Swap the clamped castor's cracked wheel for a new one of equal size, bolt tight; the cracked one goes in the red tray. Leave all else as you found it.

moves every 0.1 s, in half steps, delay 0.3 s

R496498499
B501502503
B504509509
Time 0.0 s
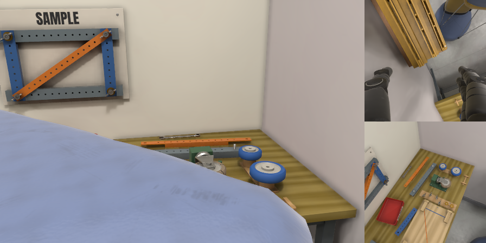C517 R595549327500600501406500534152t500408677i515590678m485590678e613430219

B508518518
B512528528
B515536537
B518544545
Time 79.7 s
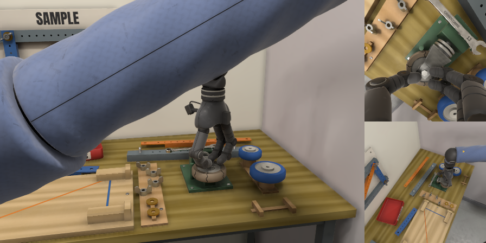C517 R518590445500600500567500575014t500481659i515517660m485517660e553474346

R500496500500460500500
R500496500502464501500
R500496500502470501500
R500498500500478500500e494492505
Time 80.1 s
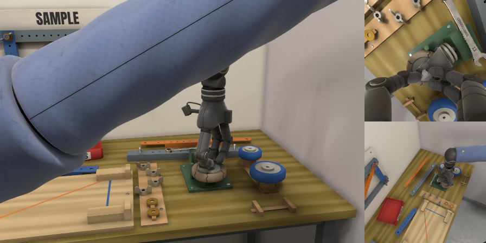C517 R519590446500600500546500589014t500481659i515517660m485517660e552472346

R498498499500484500500
R499496498500486500500
R499496498500490500500
R501496498500494500500
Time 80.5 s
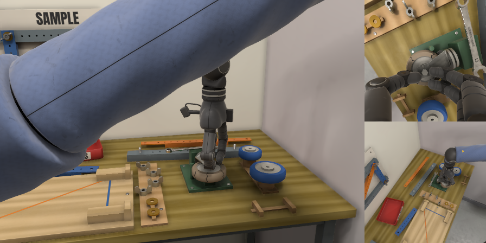C517 R519590446500600500527500596014t500481659i515517660m485517660e551470346

R499498498500496500500
R499498498
hold
hold
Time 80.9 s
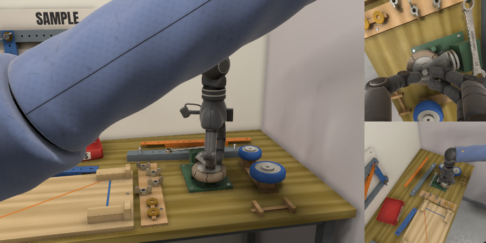C517 R519590446500600500521500598014t500481659i515517660m485517660e550470346

R499496498t500506500i500495500m500495500
hold
Rt500506500i500495500m500495500
R499496498500498500500t500504500i500499500m500495500
Rt500499500m500495500
R499498498501494498500m500495500
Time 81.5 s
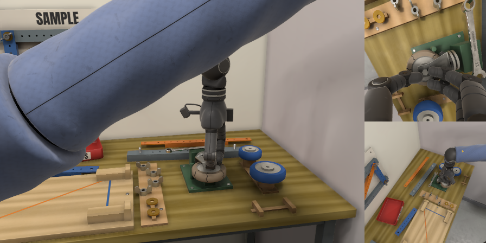C517 R519590446500600500520500598007t500485659i515514660m485514660e550469346

R498498499502476501500t500502498i500496498m500499499
R498496501502452501500t500506496i500494497m500498497
R499496504500428500500t500507496i500493497
R497496503500410500500t500506497i500493497m500497498
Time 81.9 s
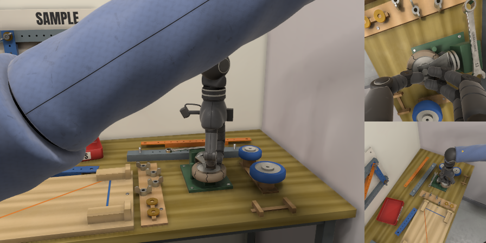C517 R519590446500600500518500598003t500486659i515514661m485508660e550469347

R497496503500404500500t500506497i500492496e484478512
R495496503500402500500m500498499
R495496503500400500500t500507497i500490496m500498500
R494496500499400502500t500506497i500491496e483476509
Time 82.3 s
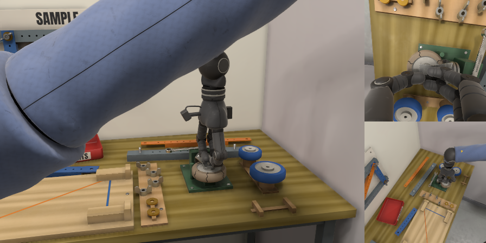C517 R519590447500600500469500595000t500489657i515513660m485506657e548466347

R494498498499400502500t500503499i500493497m500501501
R492498498500400500500t500500499i500494498m500503502
R493498496502400501500
R494498494501400502500e479474506
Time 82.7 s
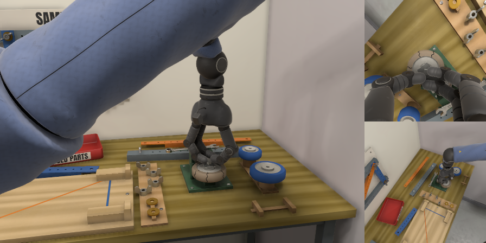C517 R518590449500600500413500550000t500490658i515513660m485505657e544460350

R496498493500402500500
R496498493500402500500t500501500
R496496493500402500500
R499498491501400502500
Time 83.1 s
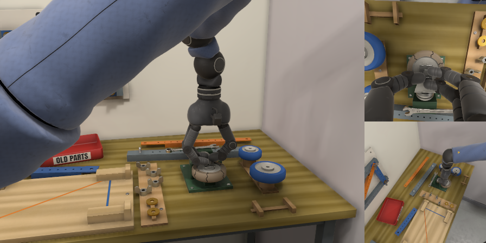C517 R516590449500600500403500477000t500489658i515513661m485507659e539454351

R499498489501400502500e478476504
R501498490500402500500
R501498490500402500500
R503498490501400502500
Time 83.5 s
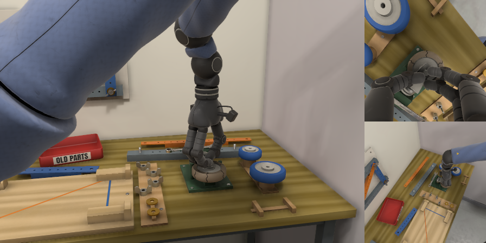C517 R515590448500600500443500418000t500489658i515513661m485507659e534448352

R504498489501400502500
R505498489500400500500e472476508
R507498492500400500500e469474512
R506498494500402500500e474478511
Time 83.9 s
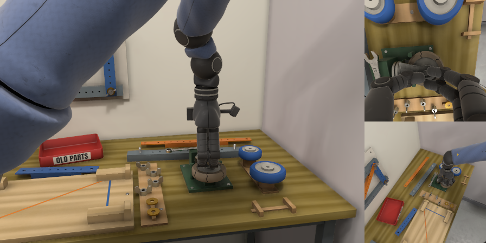C517 R514589447500600500513500401000t500488658i515512661m485507659e529442353

R509500492501400502500e476482511
R510498495499402502500e475482513
R510498495500402500500e476484516
R509498497500402500500e476484518
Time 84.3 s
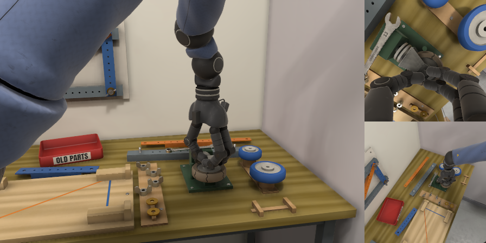C517 R515589445500600500577500436000t500487659i515511660m485507659e522436354

R507498498500412500500e503502505
R507496498502426501500e545532484
R505494497501452502500e560544476
R503494497500480500500e546536485
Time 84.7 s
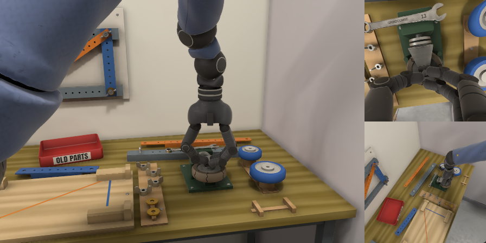C517 R517589445500600500600500504000t500486659i515511660m485507659e515431356

R501492496
hold
hold
R501498498i500498498
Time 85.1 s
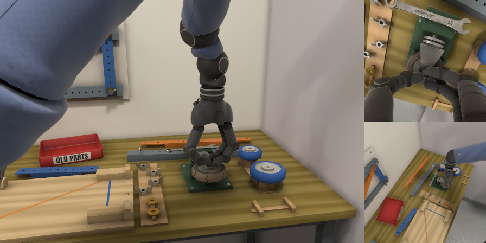C517 R517589445500600500591500540000t500486659i515511661m485507659e523437352

R501502498t500501499i500499499
Rt500499500i500501500m500501500
R501502496500506500500t500497500i500502500m500503500e516516501
R499502496500520500500t500496500i500504500m500504500e536534492
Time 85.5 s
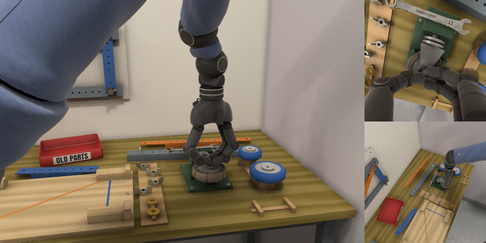C517 R517589445500600500591500540000t500486659i515511661m485507659e524437352

R499500498500532500500t500495500i500506500m500506500e550548488
R496498499500536500500t500495500i500507500m500507501
R495496496500534500500t500497500i500504500m500506501
R494496498500520500500t500500499
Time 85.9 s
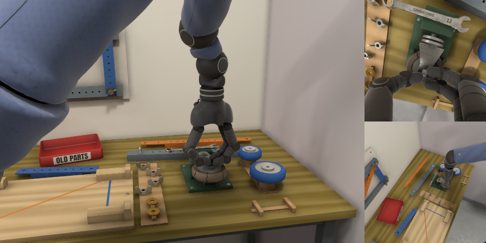C517 R518590445500600500594500535005t500484659i515513660m485510659e527440351

Rt500501500
Ri500499500m500501500
hold
hold
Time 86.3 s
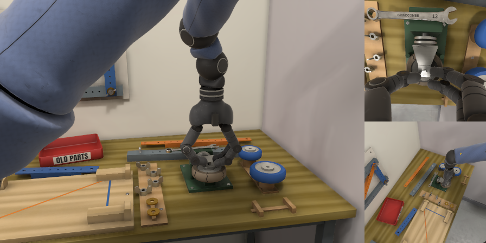C517 R517590445500600500599500514015t500480659i515518660m485516660e532445349

R499496496501484498500t500505500i500496500m500496500
R499496496501470498500i500495500m500495500
R499496498500476500500t500505500i500495500m500495500
Rt500504500i500494500m500495500
